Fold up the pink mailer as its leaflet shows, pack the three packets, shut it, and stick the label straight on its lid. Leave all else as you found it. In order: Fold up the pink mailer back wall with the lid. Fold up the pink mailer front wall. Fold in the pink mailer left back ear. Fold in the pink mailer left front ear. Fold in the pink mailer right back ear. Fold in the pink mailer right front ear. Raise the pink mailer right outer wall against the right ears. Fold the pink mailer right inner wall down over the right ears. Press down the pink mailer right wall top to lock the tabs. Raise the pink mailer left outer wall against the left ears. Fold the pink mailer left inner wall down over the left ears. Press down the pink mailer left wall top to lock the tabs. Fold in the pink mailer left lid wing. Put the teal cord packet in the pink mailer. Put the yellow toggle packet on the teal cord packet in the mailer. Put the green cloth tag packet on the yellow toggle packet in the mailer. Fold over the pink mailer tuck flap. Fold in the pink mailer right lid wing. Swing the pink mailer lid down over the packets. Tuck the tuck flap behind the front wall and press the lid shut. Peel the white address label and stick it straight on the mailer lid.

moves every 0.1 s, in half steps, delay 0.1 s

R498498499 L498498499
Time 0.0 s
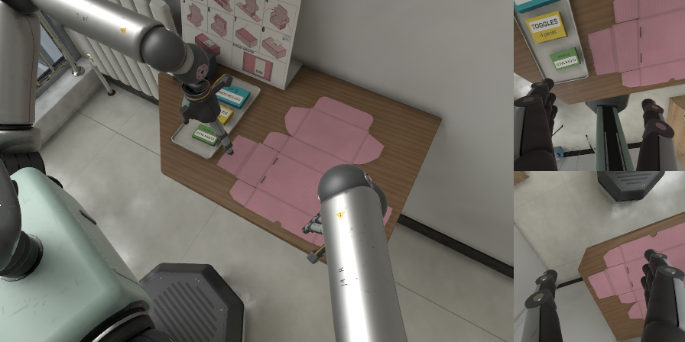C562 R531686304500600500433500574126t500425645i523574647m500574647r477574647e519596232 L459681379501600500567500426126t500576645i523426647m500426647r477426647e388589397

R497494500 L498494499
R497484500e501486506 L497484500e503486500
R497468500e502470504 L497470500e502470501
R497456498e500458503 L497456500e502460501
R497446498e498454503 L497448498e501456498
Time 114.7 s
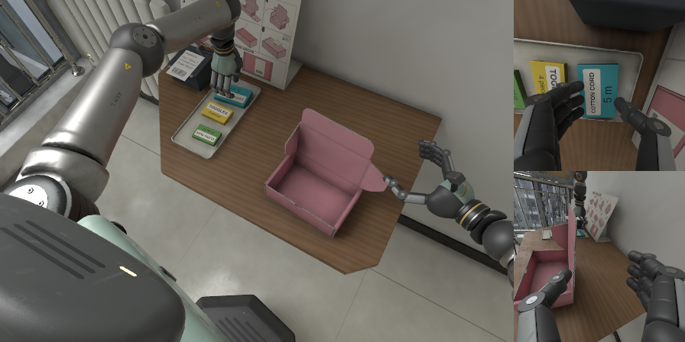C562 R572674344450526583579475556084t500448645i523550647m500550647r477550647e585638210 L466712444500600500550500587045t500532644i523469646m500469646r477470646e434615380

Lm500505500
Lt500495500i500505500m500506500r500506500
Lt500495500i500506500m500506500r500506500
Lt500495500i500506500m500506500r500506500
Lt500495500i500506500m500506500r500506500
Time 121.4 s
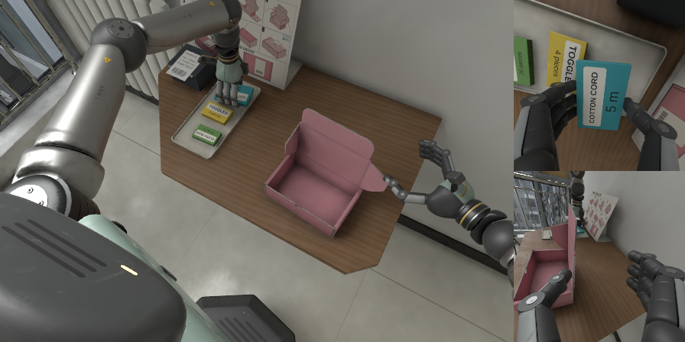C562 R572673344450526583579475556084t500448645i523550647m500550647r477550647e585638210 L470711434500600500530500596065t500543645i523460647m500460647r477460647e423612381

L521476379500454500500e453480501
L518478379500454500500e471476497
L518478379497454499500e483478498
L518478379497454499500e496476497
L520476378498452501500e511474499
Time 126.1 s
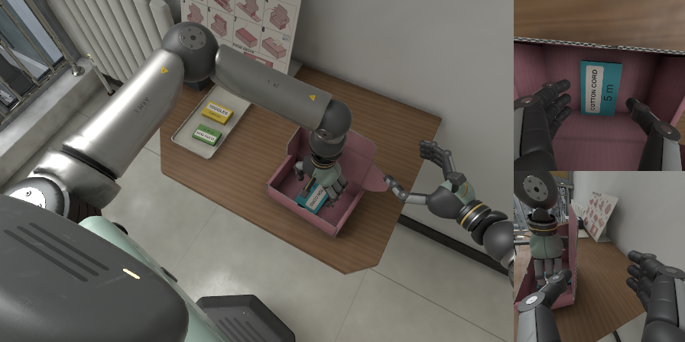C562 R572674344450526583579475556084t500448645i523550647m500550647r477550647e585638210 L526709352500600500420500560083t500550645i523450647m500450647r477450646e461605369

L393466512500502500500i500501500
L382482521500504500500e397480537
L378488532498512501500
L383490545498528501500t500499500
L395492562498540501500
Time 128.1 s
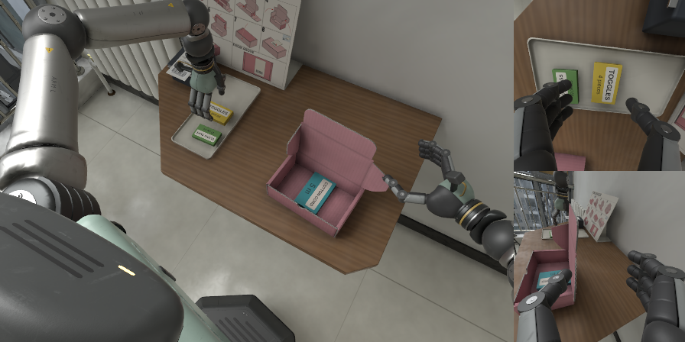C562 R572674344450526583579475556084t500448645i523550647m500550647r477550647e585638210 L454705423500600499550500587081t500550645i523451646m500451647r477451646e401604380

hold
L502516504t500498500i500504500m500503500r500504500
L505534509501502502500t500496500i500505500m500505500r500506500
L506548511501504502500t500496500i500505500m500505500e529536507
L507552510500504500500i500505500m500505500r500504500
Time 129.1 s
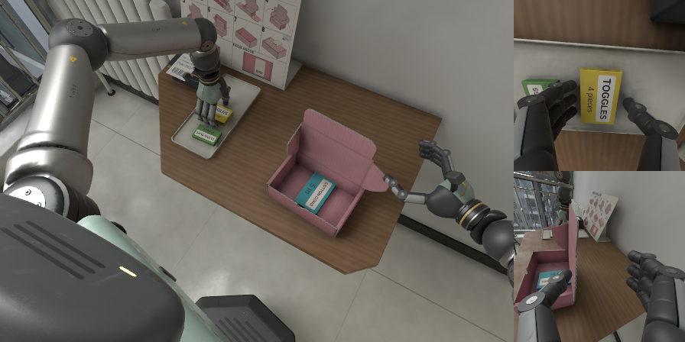C562 R572673344450526583579475556084t500448645i523550647m500550647r477550647e585638210 L455721425499600500553500585070t500545645i523458646m500458647r477458646e407612381

Lt500491499i500505500m500506500r500506500
Lt500490499i500505500m500506500
Lt500493499i500503500m500504500r500504500
Lt500494500i500506500m500507500r500506500
L497506499t500492500i500508500m500509500r500508500
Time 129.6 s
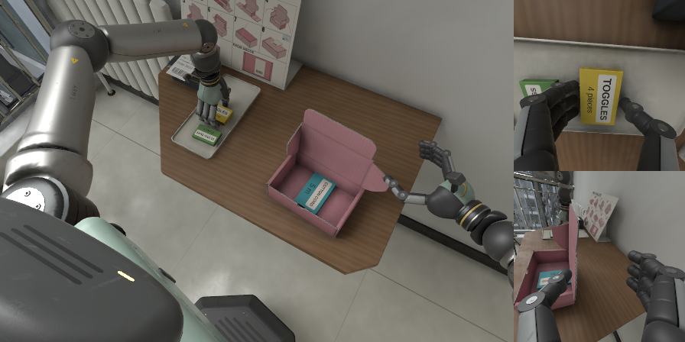C562 R572674344450526583579475556084t500448645i523550647m500550647r477550647e585638210 L456721425500600500553500585061t500539644i523462646m500460646r477461646e408613381

Lt500491500i500508500m500509500r500509500
L496504497t500491499i500508499m500508499r500508499
Lt500490498i500508499m500507499r500507499
hold
Lt500490499m500506500r500506500
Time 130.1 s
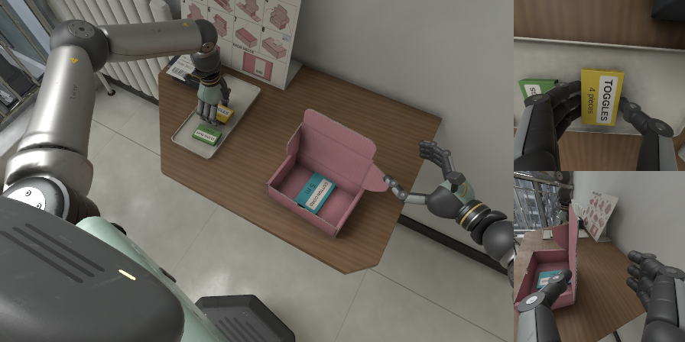C562 R572674344450526583579475556084t500448645i523550647m500550647r477550647e585638210 L456721425500600500553500585050t500536644i523468646m500467646r477467646e407613381

hold
L496502497
L497492499
L497476499
L499458498
L498452496
L498468496
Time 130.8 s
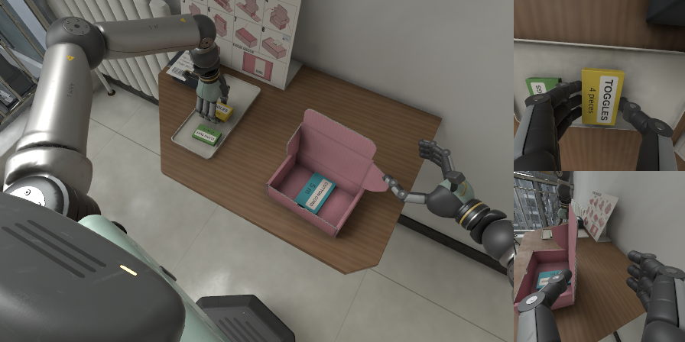C562 R572674344450526583579475556084t500448645i523550647m500550647r477550647e585638210 L455716425500600500553500585050t500536645i523468646m500468647r477468647e406611381

L498488496
hold
hold
hold
hold
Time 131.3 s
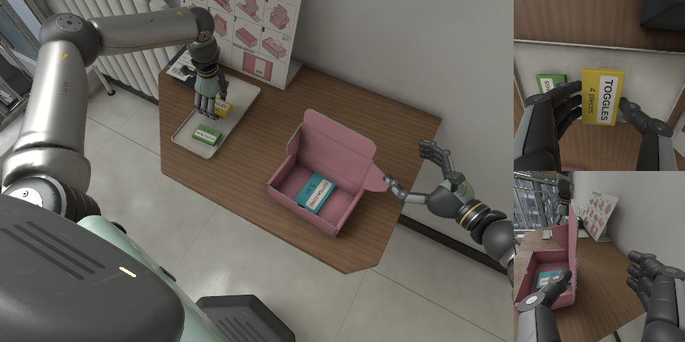C562 R572674344450526583579475556084t500448645i523550647m500550647r477550647e585638210 L455713425500600500553500585050t500536645i523468646m500468647r477468647e405609381

L510490472500486500500
L524484444500470500500
L537478414502454499500
L547474393502442499500
L547472386500438500500e504494500
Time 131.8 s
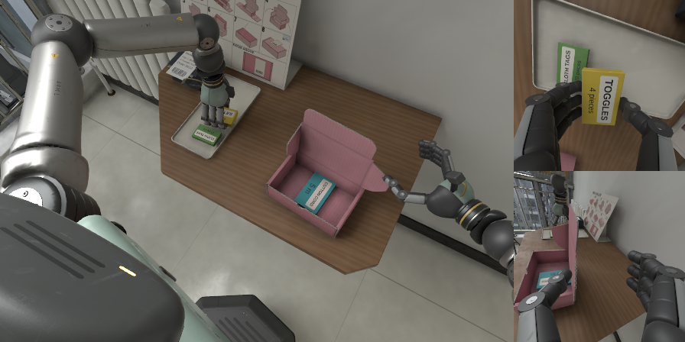C562 R572673344450526583579475556084t500448645i523550647m500550647r477550647e585638210 L463709409500600501523499597050t500536645i523468646m500468647r477468647e400609380

L549470385498436501500e520490503
L552470386498436501500e534484504
L550474387498438501500e548474504
L549474385500436500500e554466503
L551472388500438500500e564474501
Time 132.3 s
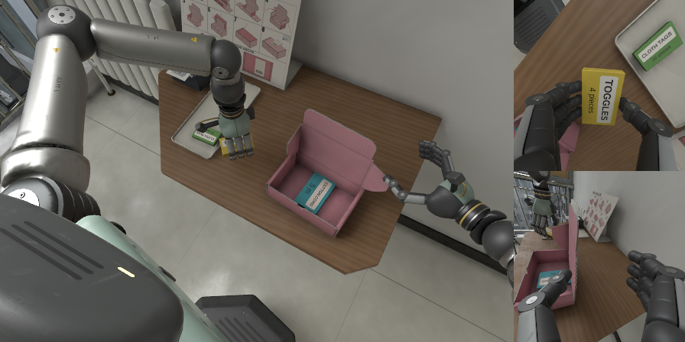C562 R572674344450526583579475556084t500448645i523550647m500550647r477550647e585638210 L475702381500600500471500596050t500536645i523468646m500468647r477468647e406605381

L563476393500442500500e588472498
L574486405498448501500e601472493
L584494420498454501500e607486488
L593498429500460500500e611506483
L597500443500468500500e609508475
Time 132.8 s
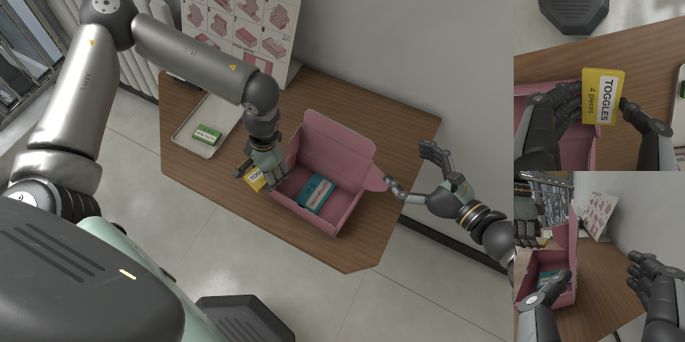C562 R572674344450526583579475556084t500448645i523550647m500550647r477550647e585638210 L495698356499600500430499571050t500536645i523468646m500468647r477468647e429598379

L596502459499476498500e599498469
L593504484499486498500e591486462
L584506504e578492463
L576520514
L562538514
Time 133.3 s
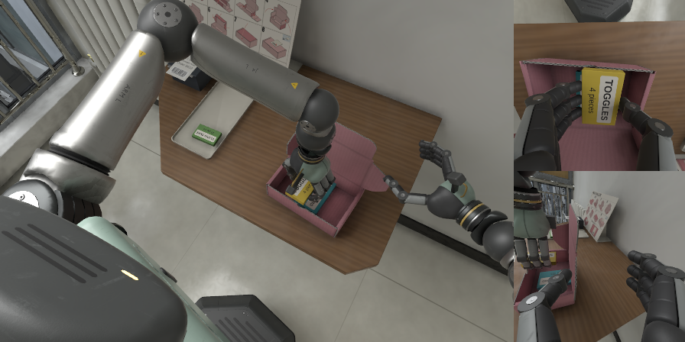C562 R572674344450526583579475556084t500448645i523550647m500550647r477550647e585638210 L522701350499600500420499560050t500536645i523468646m500468647r477468647e459598369

L534560513
L511572508
L499562503
L496540500
L497518499
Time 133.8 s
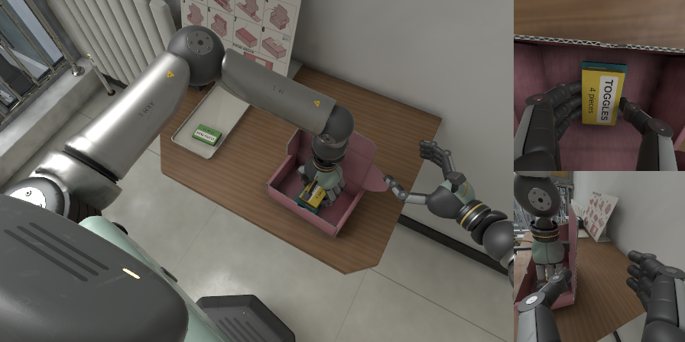C562 R572674344450526583579475556084t500448645i523550647m500550647r477550647e585638210 L528717352499600500420500560050t500536645i523468646m500468647r477468647e465608367

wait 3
Lt500492498i500504500m500504499r500504499
Lt500497500i500501500m500501500r500501500
Lt500501500i500499500m500499500r500499500
hold
Lt500501500i500499500m500499500r500499500
Lt500501500i500499500m500499500r500499500
Lt500503500i500497500m500497500r500497500
Lt500507500i500493500m500492500r500492500
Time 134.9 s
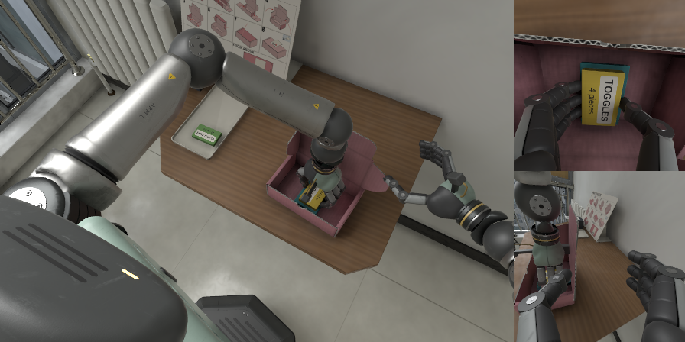C562 R572674344450526583579475556084t500448645i523550647m500550647r477550647e585638210 L528717352499600500420500560054t500538645i523467646m500467647r477467647e465609367

Li500493500
Lt500503500
Li500497500
hold
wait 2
L497492499
